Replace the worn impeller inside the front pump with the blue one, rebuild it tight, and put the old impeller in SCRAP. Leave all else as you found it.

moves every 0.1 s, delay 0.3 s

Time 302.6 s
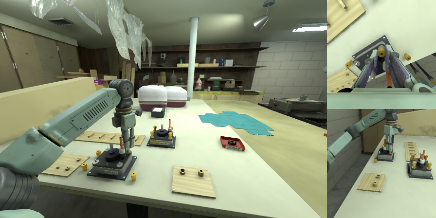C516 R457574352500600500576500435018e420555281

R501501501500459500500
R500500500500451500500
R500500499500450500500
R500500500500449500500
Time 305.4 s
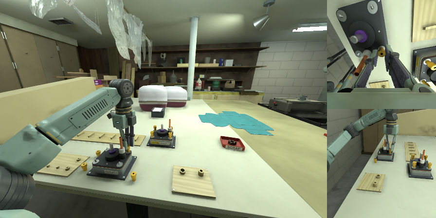C516 R457574351500600500544500590017e420553279

R499499500500551500500e500499499
R499499500500551500500e500500500
R499500500500551500500e500500500
R499500500500551500500e500499500
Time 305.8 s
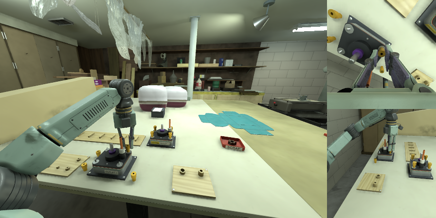C516 R457574352500600500594500534017e420554280

R499500500500547500500e500499500
R499500500500530500500
hold
hold
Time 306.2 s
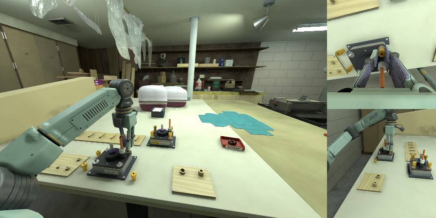C516 R457574352500600500591500458017e420554280

hold
R499499500500499500510
R500499500500494500506
R500500500500477500500
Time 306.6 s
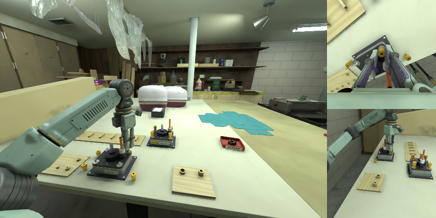C516 R457574352500600500577500436017e420554280

R501501501500459500500
R501500500500451500500
R500499500500450500500
R500500500500450500500
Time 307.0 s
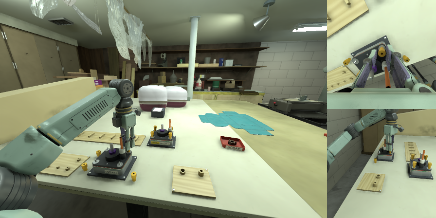C516 R457574352500600500586500448024e420553280

R500500500500450499500
R500500500500450500500e502495496
R500500500500451500500e498504502
R500500500500451500500e499501500
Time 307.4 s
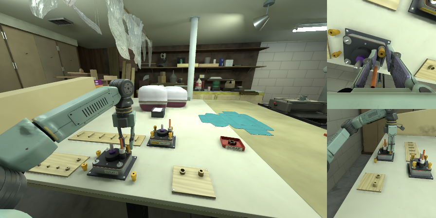C516 R457574352499600500598501521024e422546276

R500500500500449500500e500500499
R500500500500450500500e501499499
R500500500500450500500e500500500
R500500500500450500500e500498499
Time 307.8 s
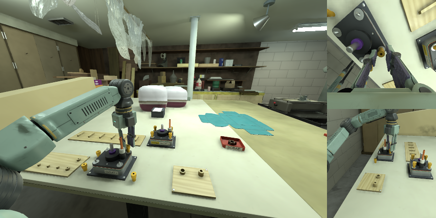C516 R457574352500600500556500583024e423544275

R500500500500449500500e502495497
R500500500500450500500e501497498
R500500500500453500490
R500500499500469500500
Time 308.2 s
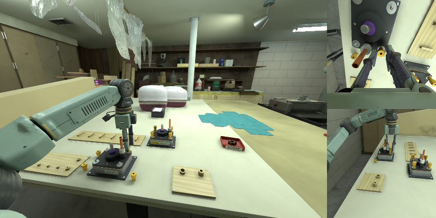C516 R457574352500600500482500598024e423544274

R500499499500491500500
R500499500500519500500e496509505
R499499500500540500500
R499499500500550500500
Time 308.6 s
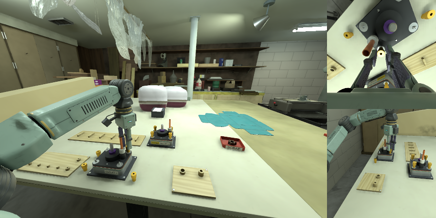C516 R457574352500600500427500568020e424541272

R499499500500552500494
R499499500500553500500
R499499500500552500500e495520512
R499499500500551500500
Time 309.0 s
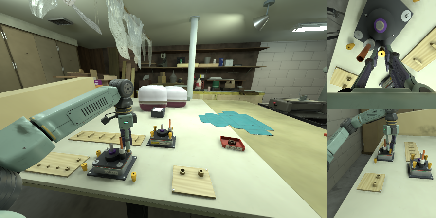C516 R457574351500600500466500594018e422546275

R499499500500552500500e498509505
R499499500500551499500e500501500
R499500500500550500500e500499499
R499499500500550500500e500499499
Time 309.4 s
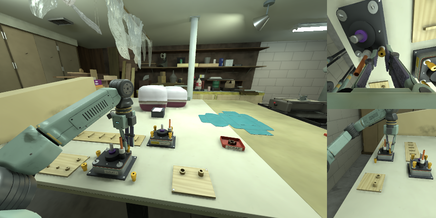C516 R457574351500600500543501590017e420554280

R499499500500551500500e500499499
R499499500500552500500e500500500
R499500500500551500500e500500500
R499499500500552500500e500499499
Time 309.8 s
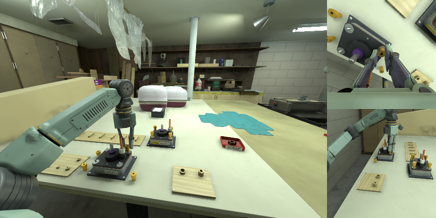C516 R457574352500600500594500534017e420554280

R499499500500547500500e500499499
R499499500500529500500
hold
hold
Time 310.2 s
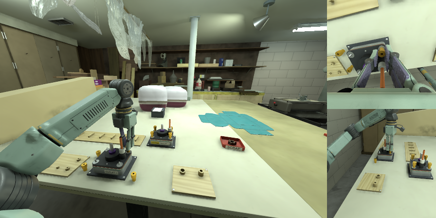C516 R457574352500600500590500457017e420554280

hold
R499499500500498500510
R500499500500494500506
R500500500500477500500
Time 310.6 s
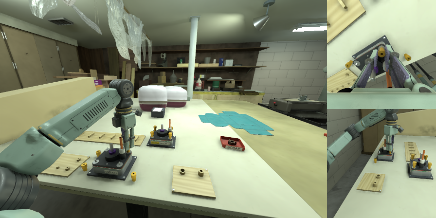C516 R457574352500600500576500435017e420554281

R500500500500459500500
R501500500500451500500
R501500500500450500500
R500500500500449500500
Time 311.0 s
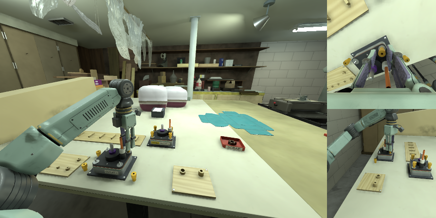C516 R457574352500600500586500448028e420553280

R500500500500450500500
R500500500500449500500e502495496
R500500500500450500500e500500499
R500500500500450500500e499501500
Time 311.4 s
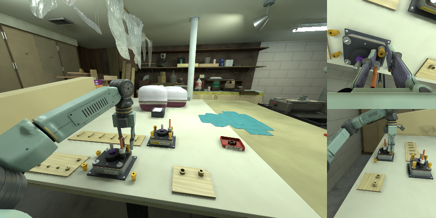C516 R457574352500600500598501520024e422546276

R500499500500450500500e499502501
R500500500500449500500e499501500
R500501500500450500500e500500499
R500500500500450500500e501498498
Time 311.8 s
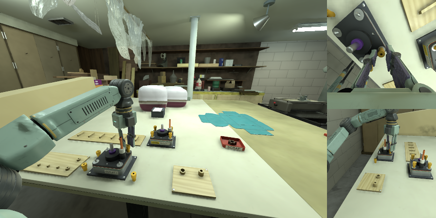C516 R457574352500600499556501583024e423544274

R500500500500449500500
R500500500500450500500e501496498
R500499500500453501490e501498499
R500500500500469500500
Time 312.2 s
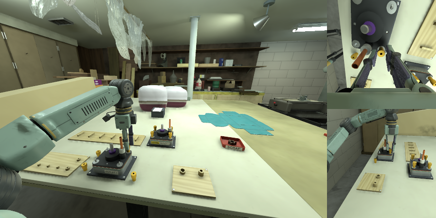C516 R457574352500600500483500599024e423544274

R500500499500490500500
R500500499500518500500
R500500499500540500500
R500501500500549500500
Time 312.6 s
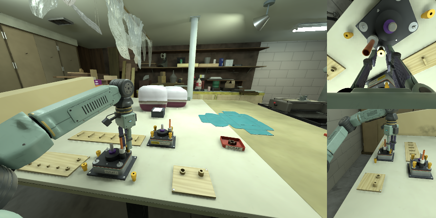C516 R457574352500600500427500569024e424541273

R500500500500552500500e493520512
R500500500500551500500
R500500500500551500494
R500500500500551500500
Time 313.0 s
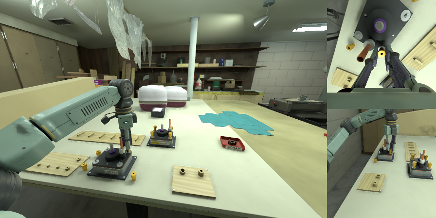C516 R457574351500600500468500595018e422546275

R500500500500551500500e498509506
R500500500500551499500e499503502
R500500500500552500500e500500500
R500500500500551500500e500500500
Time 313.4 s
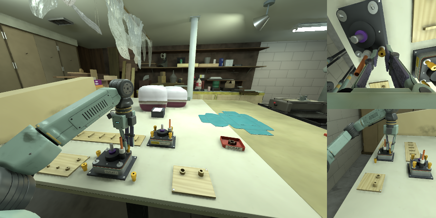C516 R457574351499600500544500590017e420553280

R500500500500551500500e500500500
R500500500499550500500e501500501
R500500500499552500500e501500501
R500500500500552500500e500500500
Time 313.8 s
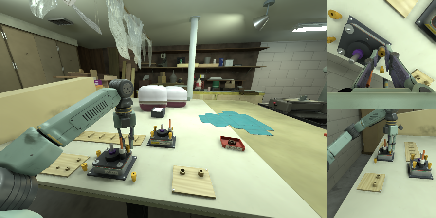C516 R457574352500600500594500533017e420554280

R500500500500548500500e500500500
R499500500500529500500
R499500500500510500500
hold
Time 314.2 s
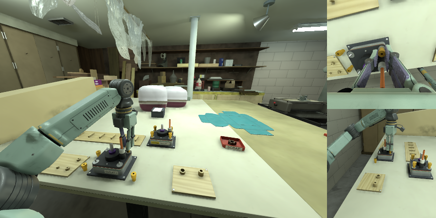C516 R457574352500600500591500458017e420554280

hold
R499500500500498500510
R500500500500494500506
R500500500500477500500
